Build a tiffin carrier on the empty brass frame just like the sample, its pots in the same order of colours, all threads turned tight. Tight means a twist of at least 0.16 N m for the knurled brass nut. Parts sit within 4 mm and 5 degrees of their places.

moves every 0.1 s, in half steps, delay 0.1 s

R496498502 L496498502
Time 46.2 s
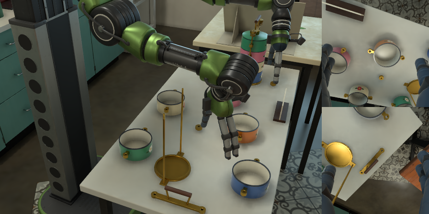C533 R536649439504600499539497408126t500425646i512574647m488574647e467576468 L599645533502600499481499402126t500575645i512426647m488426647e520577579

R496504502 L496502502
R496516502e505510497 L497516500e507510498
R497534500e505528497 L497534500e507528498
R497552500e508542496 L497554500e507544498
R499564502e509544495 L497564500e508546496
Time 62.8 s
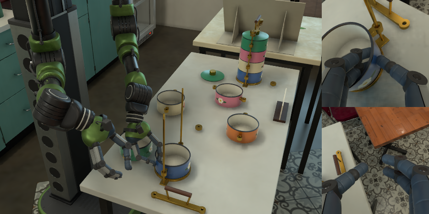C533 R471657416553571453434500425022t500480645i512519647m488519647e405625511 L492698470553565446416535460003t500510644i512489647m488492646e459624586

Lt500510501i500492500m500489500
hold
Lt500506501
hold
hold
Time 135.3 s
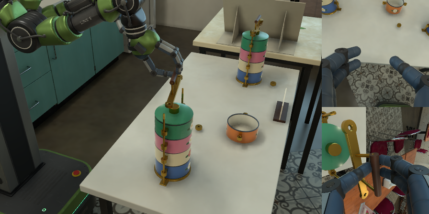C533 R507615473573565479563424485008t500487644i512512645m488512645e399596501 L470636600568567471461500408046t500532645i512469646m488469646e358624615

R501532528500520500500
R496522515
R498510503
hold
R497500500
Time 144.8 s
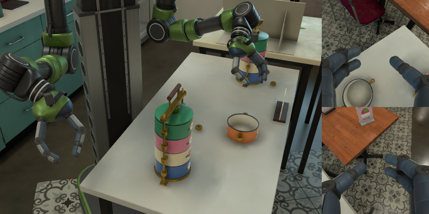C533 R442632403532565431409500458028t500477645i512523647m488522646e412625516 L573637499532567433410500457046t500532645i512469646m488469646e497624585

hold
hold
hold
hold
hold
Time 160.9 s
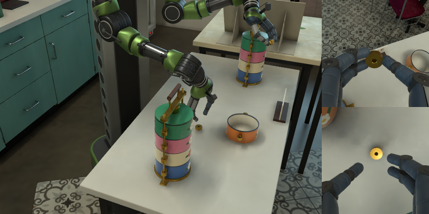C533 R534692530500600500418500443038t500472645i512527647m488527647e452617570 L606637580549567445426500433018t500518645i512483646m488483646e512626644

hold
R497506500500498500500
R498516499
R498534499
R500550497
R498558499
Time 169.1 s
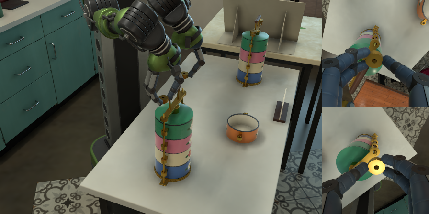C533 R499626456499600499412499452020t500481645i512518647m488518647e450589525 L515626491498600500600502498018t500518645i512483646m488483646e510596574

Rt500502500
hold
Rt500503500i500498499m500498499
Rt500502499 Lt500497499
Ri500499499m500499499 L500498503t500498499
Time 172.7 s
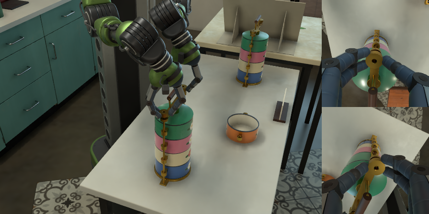C533 R499638456497600500400497504019t500481646i512517647m488518647e448599534 L515638492498600504585504447018t500518644i512483646m488482646e511604582

R500498503497622498500t500501500m500500499 L502498501494624501500t500498500i500501500m500501500
R502500504495576496500t500501500i500499500m500501500 L500498503492576501500t500499500i500499500m500499500
R501500506495508496500t500499500i500501500m500502500 L502498504490508503500t500501500i500498500m500498500
R501500506498438499500t500497500i500502500m500503501 L502500504493438502500t500503500i500497500m500497500
R499500504500388500500t500496500i500503500m500505501 L500500503497388500500
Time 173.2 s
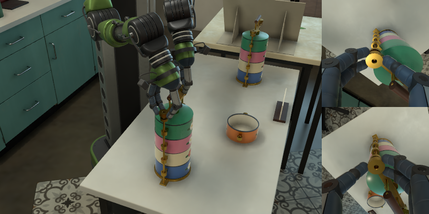C533 R499638456500600501428499570021t500480646i512519647m488519647e448605542 L515638491501600501528501404020t500519645i512482646m488481646e515610590

R500498503500360500500i500503500m500504500 L500498503500362500500i500498500
R500498503500352497500i500503500 L502498501498352499500
R502496501500348497500 L502496501500350497500
R502494504501374496500t500503499i500497499m500497499 L502496501500376497500i500501500
R503494505502422497500t500509497i500492498m500493498 L502494504500422497500t500494499i500506499m500505499
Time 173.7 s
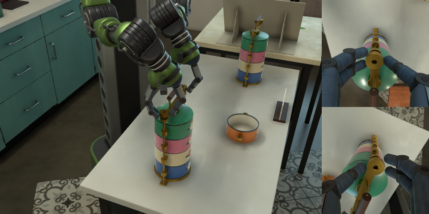C533 R499639456499600499401499485029t500476646i512522647m488523647e447597532 L515639492499600500593501464025t500522645i512480646m488479646e510603582

R502496507501492498500t500502499i500498499m500499499 L502496504501492498500t500499500i500501500m500501500
R500496503502562501500t500507498i500495499m500495499 L501498506500562500500t500493498i500506498m500505499
R500496503500612500500t500510497i500492498m500492498 L500498503500614500500t500492497i500508497m500506498
R500496503500640500500 L500498503500640500500
R500498503498648499500t500510496 L500496503500648500500t500491497i500508498m500506498
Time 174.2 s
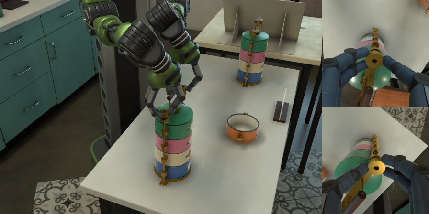C533 R499638456499600500402499482018t500482644i512517646m488517645e448597531 L515639492499600500594501466018t500518644i512483646m488483645e510603581

R500498503498650499500t500510497i500493498 L499496502498650499500
R502496501497624498500t500505499i500496499m500497500 L499496502497624500500t500496499i500503499m500503499
R503496502497578498500t500499500i500499500m500499500 L502496501494576501500t500501500i500499500m500499500
R502496504498508499500t500498500i500501500m500501500 L500496503496508502500t500501500i500498500m500498500
R502498504499438502500t500497500i500503500m500503500 L500496503499438502500t500502500i500498500m500497500
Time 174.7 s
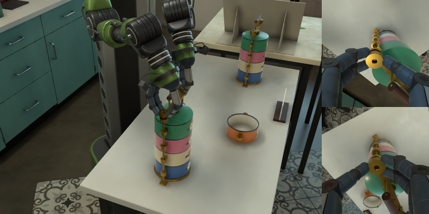C533 R499638456500600501427500569018t500482645i512517646m488517646e447605542 L514639491501600501528501404018t500518644i512483646m488484645e515610590

R502498504499388502500 L500498503500388500500
R500498503500362500500m500502500 L500498503500362500500
R500498503500354497500 L502500504500352497500i500499500
R500496503500350497500t500499500i500501500 L502498504500350497500
R502496504501376496500i500499500 L503496502500376497500t500501501m500498501
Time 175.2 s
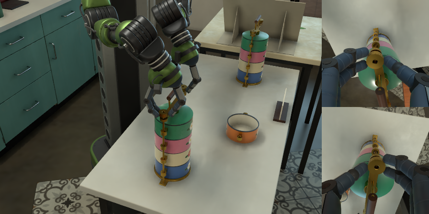C533 R499638456499600500400499506023t500480645i512520646m488520646e447600535 L515639492499600500583501445023t500521644i512481646m488481645e511605584

R503494505502422497500t500505499i500495499m500496500 L503496502500422497500t500497499i500503499m500502500
R502496504501492498500t500512496i500490497m500491498 L502496504501492498500t500489497i500509498m500507499
R500496503502562501500t500517493i500486495m500487495 L499498504500562500500t500483493i500514496m500513496
R500496503500614503500t500512495i500490496m500490496 L499498504500614500500t500487496i500511497m500510497
R500496503500640500500t500508498i500493498m500492498 L500498503500640500500
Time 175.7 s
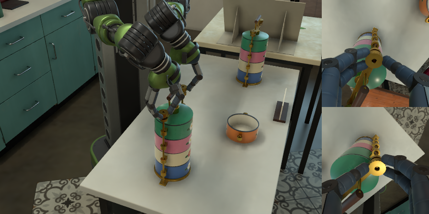C533 R499638456500600500406500465018t500483644i512517646m488518646e448594529 L515639491500600500599500484018t500518644i512483646m488483646e509600579

R501496506498648499500 L500496503500648500500t500490497i500509498m500508498
R500496503498650499500 L500496503497650500500t500491497i500508498m500507498
R503496502497624498500t500504499i500497499m500496499 L499496502497624500500t500495499i500504499m500503499
R503496502496578499500t500500499i500500499m500500499 L502496501496578499500t500499500i500500499m500500499
R502498504497508500500t500499500i500501500m500502500 L502498501497510500500t500501500i500499500m500498500
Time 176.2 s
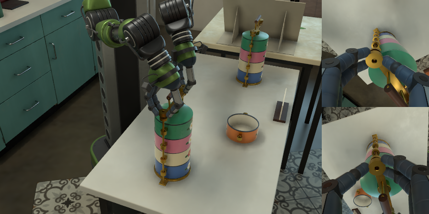C533 R499638456500600501421499561018t500482644i512517646m488518646e447605540 L514638491500600501539501408018t500518644i512484646m488483646e514609589

R502498504499438502500t500499500i500502500m500502500 L502498504499438502500t500502500i500498500m500498500
R501498506500388500500 L502498504499388502500
R502498504500362500500t500500499 L500498503500360500500m500499500
R500498503500352497500 L502498501500352497500t500500499
R502496501500350497500 L502498501500350497500
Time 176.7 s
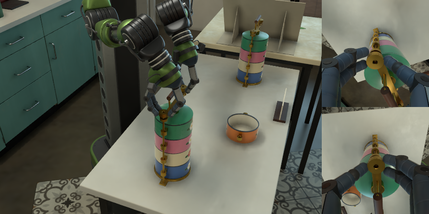C533 R499638456499600500404499528023t500480644i512520646m488520646e447602537 L515639492499600501570501428023t500521645i512481646m488481646e512607587

R500496503502376497500t500499501m500499500 L502496504500376497500t500499500i500501500
R502494504501424498500t500507498i500493498m500493498 L502496504500424497500t500495499i500505498m500504499
R501496506501492498500t500515495i500487496m500487496 L502496504501492498500t500500501i500501500m500502500
R502496504500562500500t500517493i500486495m500485495 L500498503500562500500t500499500i500503499
R500496503500612500500t500510497i500491498m500489497 L500498503500612500500t500495498i500506498m500504499
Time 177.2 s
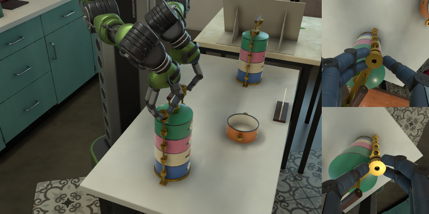C533 R499638456500600500410500456017t500483643i512517645m488518646e449592528 L515639492500600500600500494020t500519644i512482646m488482645e509599577

R500496503500640500500t500507498i500495499m500492498 L500498503500640500500t500493498i500507498m500505499
R500496503498648499500 L500498503498648499500t500493497i500506498m500505498
R502496504498650499500 L500496503497650500500t500492497i500506498m500505498
R503496502498624499500t500504499i500497499m500496499 L502496501497624500500t500496499i500503499m500502499
R503496502497578498500t500501500i500499500m500500499 L502496501496578502500t500501500i500499500m500499500
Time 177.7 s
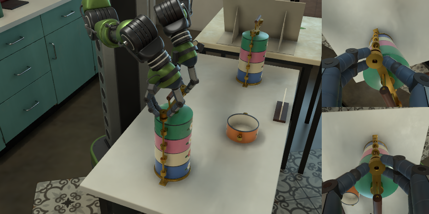C533 R499638456499600501410499544016t500483644i512516646m488517646e447603539 L514639492500600502555501416017t500518644i512484645m488484645e513608588

R503498502498510499500t500499500i500501500m500502500 L502496501497508500500t500502500i500498500m500498500
R503498505497440500500t500497500i500503500m500503500 L500496503499438502500t500502500i500498500m500498500
R502498507499388502500m500502500 L500498503500388500500
R502498504500362500500 L500498503500362500500
R500498503501352498500 L500498503498352499500
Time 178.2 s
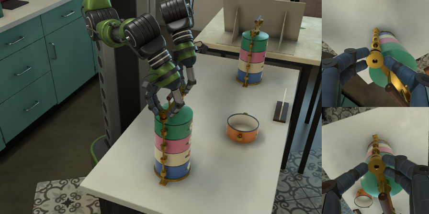C533 R499638456499600500411499546022t500480644i512519646m488520646e447604539 L515638492499600501553501415022t500521644i512482646m488481645e513609588

R502496501501350498500t500501500 L502498504500350497500
R502496504501376496500t500498501i500501500 L502496504500376497500t500501501i500499501m500499501
R502494504501424496500t500503499i500497499m500496499 L502496504500422497500t500494499i500505499m500504499
R501496506501492498500t500510497i500491498m500490498 L502496504500492497500t500486495i500511496m500510497
R500496503500562500500t500518493i500485495m500485495 L502498504501562498500t500482492i500515494m500514495
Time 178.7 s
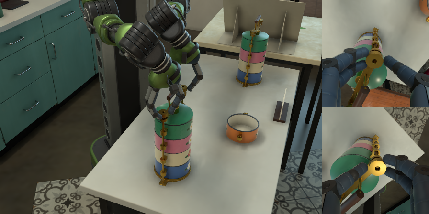C533 R500639456500600500410500456024t500479644i512520646m488520646e449592528 L515638491499600500600500493022t500521644i512482646m488481646e509599578

R500496503500612500500t500513495i500489496m500488496 L500498503500614500500t500490496i500510497m500508498
R502496504500640500500t500508498i500494498m500491497 L500496503500640500500t500492498m500505499
R502496504500648500500 L500496503500648500500t500490497i500510497m500506498
R502496504498652499500t500509497i500493498m500490497 L500496503497650500500
R503496502497626498500t500510497i500492498m500489497 L500496500497624500500
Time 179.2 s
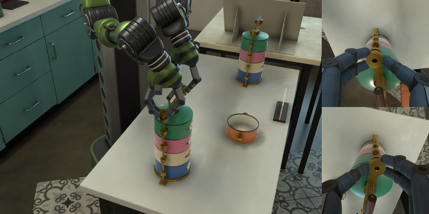C533 R499638456499600501403499524018t500483644i512517645m488518646e447602536 L514639492500600502572501430018t500519644i512483646m488484645e512607586

R503496502497578498500 L502496501494578501500
Rt500508497i500494498m500491497 Lt500491497i500509497m500505499
Rt500508497m500492497 L500496503497512500500t500492498
R502496504499504502500t500506498i500495499m500493498 Lm500505499
R503496505i500496499 Lt500493498i500508498
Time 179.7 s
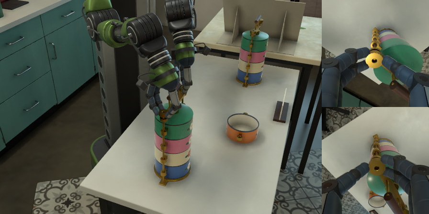C533 R499638455501600500430500572018t500482644i512517646m488518646e447606542 L514638491500600500524500403018t500518644i512483646m488484645e515610591

Rt500505498m500494498 Lm500504499
Ri500496499 Lt500494498i500507498m500503499
Rt500505499i500497499 L500498503t500495499
Lt500496499m500502499
R502498504t500502499i500498499m500497499 Lt500498499i500503499m500501499
Rt500500499i500499500m500501500 L503498502t500499500i500500501m500501500
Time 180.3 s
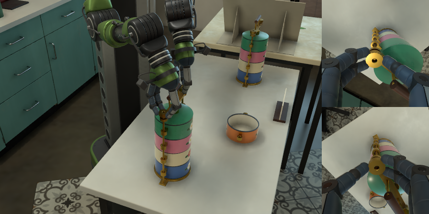C533 R499638456500600500431500572019t500482645i512517646m488518646e447606542 L514638491500600500524500403019t500519645i512483646m488484646e515610591

R502500507500474500500t500499500i500501500m500502500 L503500502500474500500t500501500i500498500m500499500
R502500507500428500500t500498500i500503500m500503500 L505500504502428501500t500503500i500497500m500497500
R501500506500386500500t500498500 L502500504502386501500
R500498503500362500500 L502498504500362500500
R499498502501354498500t500500499 L500498503500354497500t500499500
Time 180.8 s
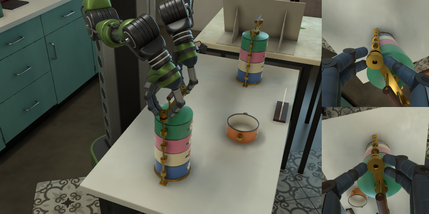C533 R499639456499600500407499538024t500479644i512521646m488521647e447604540 L515639492499600501561502421025t500522645i512480647m488480646e513609588

R500496503501350498500t500501500i500501500m500501500 L502498501500350497500t500499500i500498500m500499500
R502496504502376497500t500498501i500500501m500499500 L503496502500376497500t500501501i500501500m500499501
R503494505501424496500t500503500i500496499m500495499 L502496504500422497500t500496499i500506499m500503500
R502496504501492498500t500500501i500497500m500497500 L503496505500492497500t500498501i500504500m500502501
R499496504500562500500t500504499i500496499m500496499 L501498506501562498500t500495499i500504499m500503499
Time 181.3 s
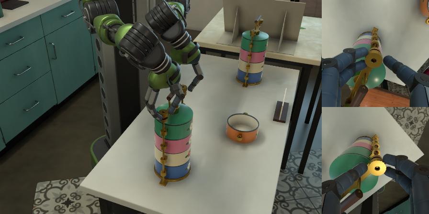C533 R499639456500600500411500455023t500480644i512519646m488520646e449593528 L515639491500600500600500494022t500520645i512481647m488481646e509599578

R500496503500612500500t500510496i500491497m500491497 L500498503500614500500t500491497i500508497m500507498
R502498504500640500500t500515494i500488496m500488496 L500498503500640500500t500496498i500504498m500503499
R502498504500648500500t500508497i500493498m500494498 L500498503500648500500t500494498i500504499m500504499
R502496504498650499500i500493498 L500496503497650500500
R502496501497624498500t500504499i500497499m500497499 L502496501497624500500t500497500i500502500m500502500
